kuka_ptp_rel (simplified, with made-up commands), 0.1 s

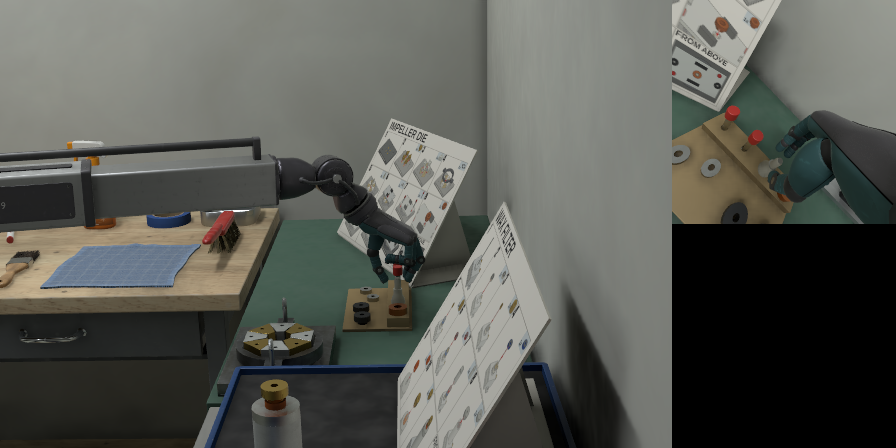R joints 20 88 287 -5 -51 9, 878 -296 979, 1 0 -100, 89 -45 1, 28, tips 15 26 122, 23 69 123, 6 69 123, -9 31 78, -18 32 70. Torso joints 700. Base. Camera -109 -1662 1573, 51 81 -28, 84 -54 -4

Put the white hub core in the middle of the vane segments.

PTP_REL {A1 0.00, A2 -0.12, A3 0.0, A4 -0.01, A5 0.11, A6 0.01}
GRIP(27.5)
